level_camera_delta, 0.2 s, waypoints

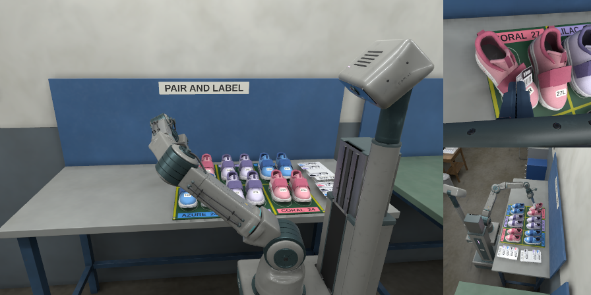R -170 469 1169, 29 81 51, 95 -29 -8, 0. Base. Camera 585, 0 34 94, 100 -1 0

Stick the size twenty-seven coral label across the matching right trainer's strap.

R464494508498494512500
